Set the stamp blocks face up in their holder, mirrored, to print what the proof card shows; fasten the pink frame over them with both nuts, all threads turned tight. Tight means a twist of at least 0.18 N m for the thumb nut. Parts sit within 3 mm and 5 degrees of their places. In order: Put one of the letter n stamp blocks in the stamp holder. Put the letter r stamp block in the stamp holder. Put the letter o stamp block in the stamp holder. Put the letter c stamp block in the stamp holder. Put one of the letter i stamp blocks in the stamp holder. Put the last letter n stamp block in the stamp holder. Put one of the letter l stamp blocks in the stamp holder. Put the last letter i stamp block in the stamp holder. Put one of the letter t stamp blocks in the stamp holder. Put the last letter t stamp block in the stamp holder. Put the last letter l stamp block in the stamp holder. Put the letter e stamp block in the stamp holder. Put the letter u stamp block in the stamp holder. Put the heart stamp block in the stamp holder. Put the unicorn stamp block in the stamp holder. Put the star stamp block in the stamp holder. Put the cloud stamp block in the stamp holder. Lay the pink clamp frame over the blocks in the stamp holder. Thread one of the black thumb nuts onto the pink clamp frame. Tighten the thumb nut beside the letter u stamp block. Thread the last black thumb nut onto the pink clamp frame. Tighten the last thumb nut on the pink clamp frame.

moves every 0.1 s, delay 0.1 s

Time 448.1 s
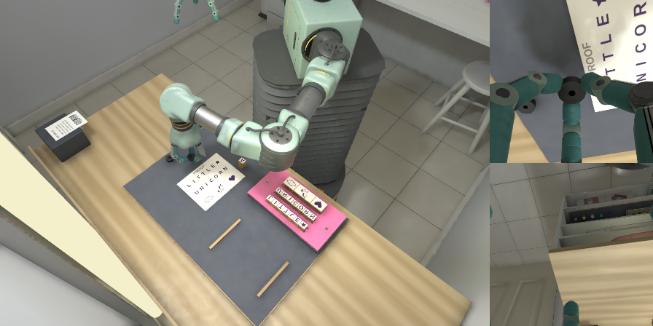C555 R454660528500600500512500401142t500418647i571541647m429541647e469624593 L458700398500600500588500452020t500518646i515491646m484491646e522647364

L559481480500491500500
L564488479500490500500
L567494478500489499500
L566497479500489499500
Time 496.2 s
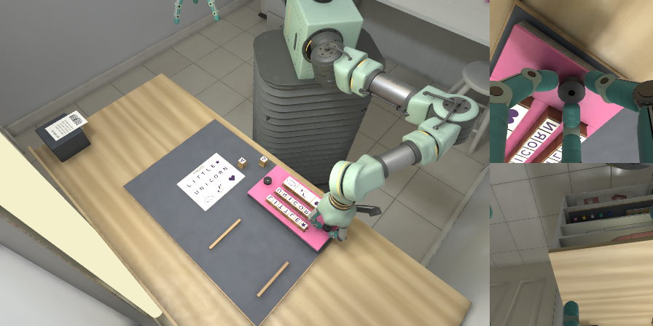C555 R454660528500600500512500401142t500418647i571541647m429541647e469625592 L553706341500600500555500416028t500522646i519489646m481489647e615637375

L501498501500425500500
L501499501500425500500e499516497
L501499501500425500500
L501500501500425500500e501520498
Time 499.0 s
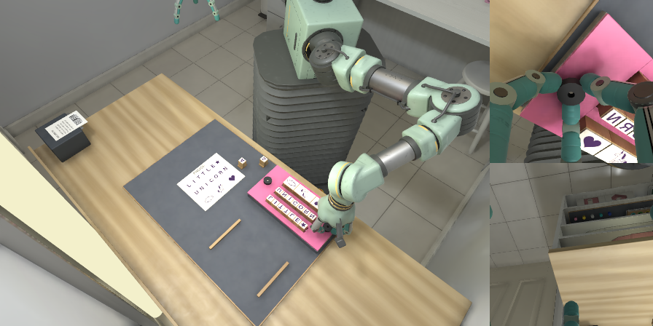C555 R454660528500600500512500401142t500418647i571541647m429541647e469625592 L553707341500600500403500477020t500518646i516491646m485491646e612628375

L501498500500574500500e496492500
L501498501500574500500
L501498500500574500500
L501498501500574500500t500492497m510506495e497494500
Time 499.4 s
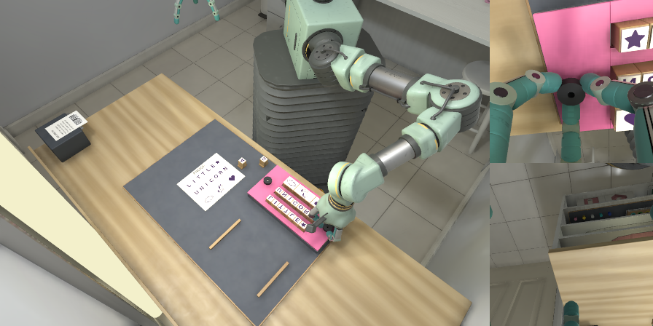C555 R454660528500600500512500401142t500418647i571541647m429541647e469625592 L553707341500600500418500557020t500518646i516491646m485491646e610625375

L501498501500574500500
L501498501500574501500
L501498501500574500500e496494500
L501498501500574500500
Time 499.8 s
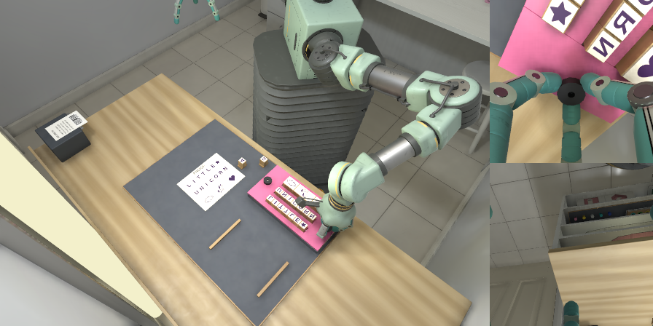C555 R454660528500600500512500401142t500418647i571541647m429541647e469625592 L553707341500600500486500599020t500518646i516491646m485491646e610623376

L501498501500570500500
L501498501500551500500
Li492508496
L501498501500511500500
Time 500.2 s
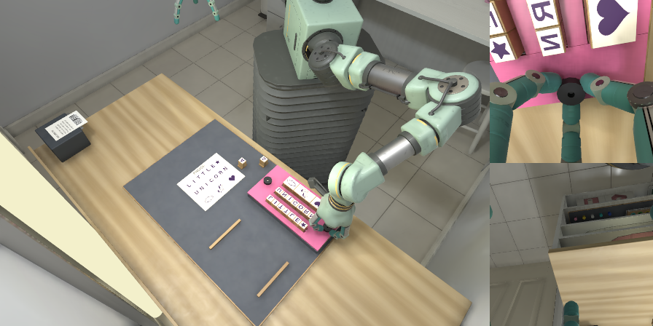C555 R454660528500600500512500401142t500418647i571541647m429541647e469625592 L553707340500600500548500588020t500518646i516491646m485491646e609621376

hold
hold
Lt500495498i495505497m506504497
L501498501500499500500t500497499i497503499m503502499
L501497501500497500500t500499500i499500500m501500500
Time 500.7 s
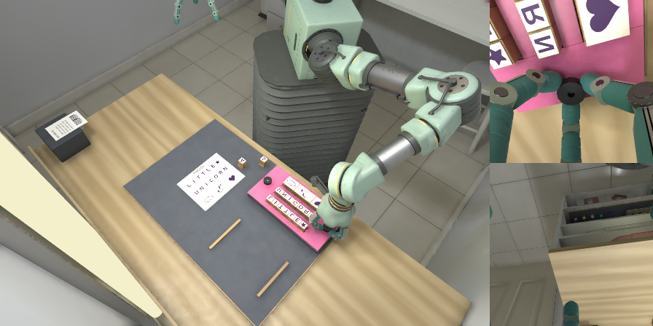C555 R454660528500600500512500401142t500418647i571541647m429541647e469625592 L553707340500600500550500587021t500518646i517491646m485491646e609621376

L501496501500483500500t500501500i501499500m499499500e502504499
L500495501500460500500t500503500i502499500m498499500e502505499
L500495501500440500500e503506499
L500496502500428500500e502506499
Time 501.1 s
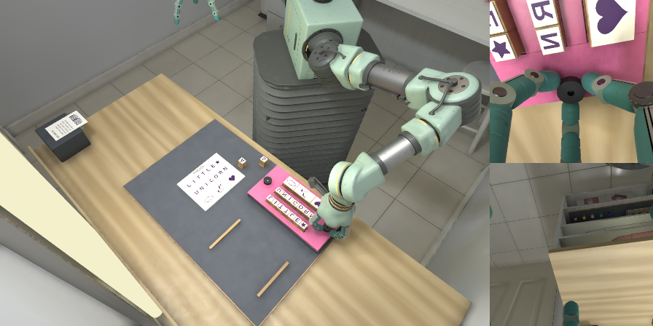C555 R454660528500600500512500401142t500418647i571541647m429541647e469625592 L553706340500600500527500596025t500520647i518490647m483489647e609622376

L501497502500423500500e502506499
L501498501500422500500m499499500
L501499501500422500500t500501500m498499500e502508498
L501499501500422500500i500499500
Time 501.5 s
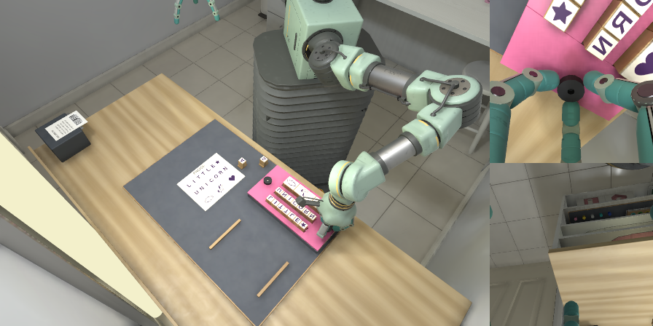C555 R454660528500600500512500401142t500418647i571541647m429541647e469625592 L553705341500600501445500584027t500521647i519490647m482489647e610624376

L500499501500422500500e503510498
L501498501500422500500
L501498501500422500500i501500500e503511498
L501498501500421500500
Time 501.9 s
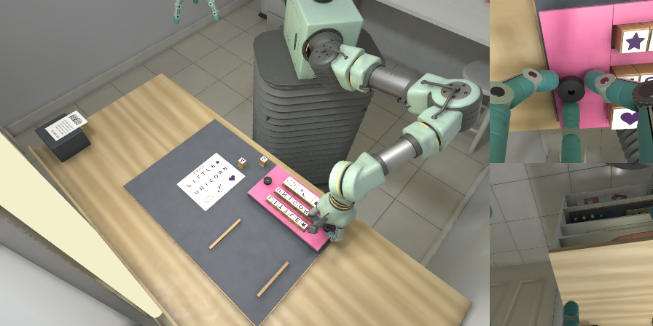C555 R454660528500600500512500401142t500418647i571541647m429541647e469625592 L553705341500600501401500512029t500522647i519489647m481488647e612627375

L501499501500421500500
L501499501500422500500e502511498
L501499501500422499500
L500498501500422500500e501513497
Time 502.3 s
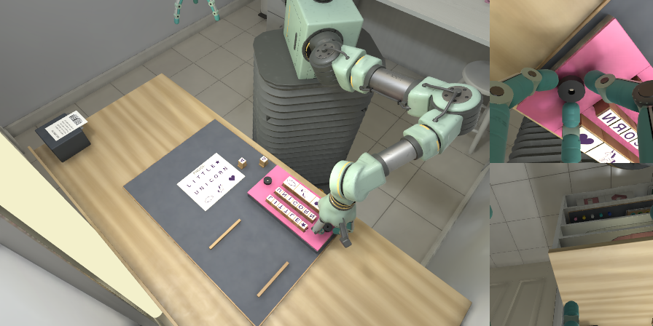C555 R454660528500600500512500401142t500418647i571541647m429541647e469625592 L553705341500600500428500430029t500522647i520489647m481488647e613630375

L501498501500422500500
L501498501500422500500e503515498
L501499501500422500500
L500499501500422500500
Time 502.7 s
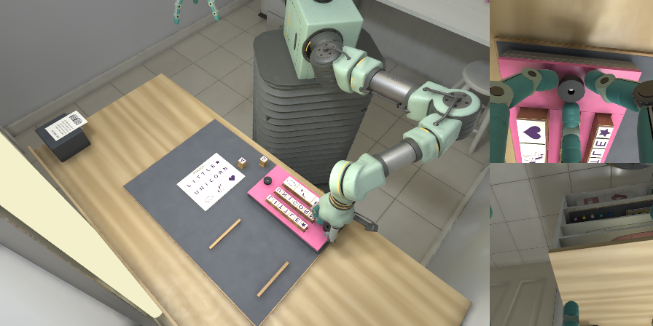C555 R454660528500600500512500401142t500418647i571541647m429541647e469625592 L553705341500600500508500400029t500522647i520489647m481488647e614635375

L500499501500422500500e501515497
L500498501500422500500
L501498501500421500500e501519497
L501498501500421500500
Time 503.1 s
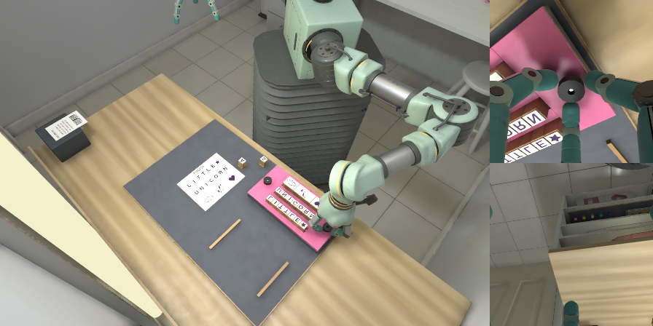C555 R454660528500600500512500401142t500418647i571541647m429541647e469625592 L553705340500600500582500442029t500522647i520489647m481488647e615639374

L501499501500422500500
L501500502500422500500
L501501501500432500500t500495500i495502500m505503500e500516498
L501501501500450500500
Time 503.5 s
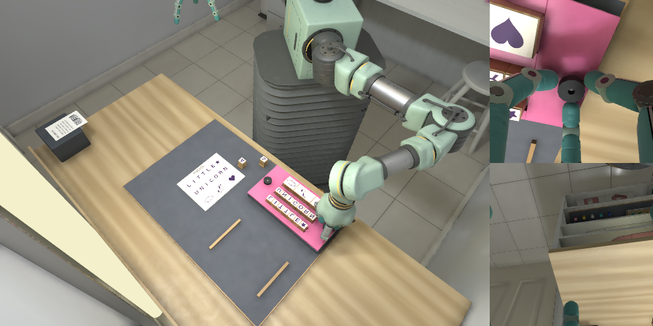C555 R454660528500600500512500401142t500418647i571541647m429541647e469625592 L553706341500600500596500527029t500522647i520489647m481488647e615645374

L501501501500471500500t500495500i495503500m505503500
L501500501500488500500t500500499m500501500
L500499501500510500500t500496498i495503497m505503497
L500499501500536500500t500493497i491504495m509506495e499492500
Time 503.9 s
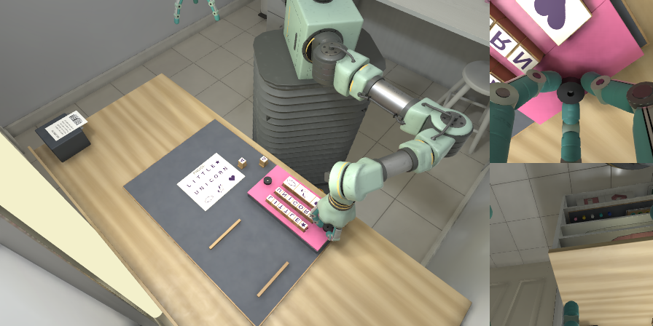C555 R454660528500600500512500401142t500418647i571541647m429541647e469625592 L553706341500600500582500557022t500519647i517491647m483490648e615647374

L501499501500557500500
L501499501500569500500m509503496e499485501
L501498501500573500500i494505497
L501498501500574500500m510503496e497486500
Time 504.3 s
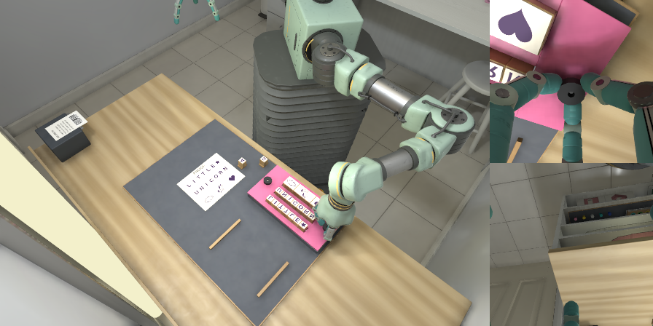C555 R454660528500600500512500401142t500418647i571541647m429541647e469625592 L553706341501600500600500501020t500518646i515490646m483492647e615642374

L501498501500574500500t500493497i492506496m511503495
L501498501500574500500t500492497i491507495m512504495
L501498501500574500500t500491496i490507494m513505494e496486500
L501498502500574500500
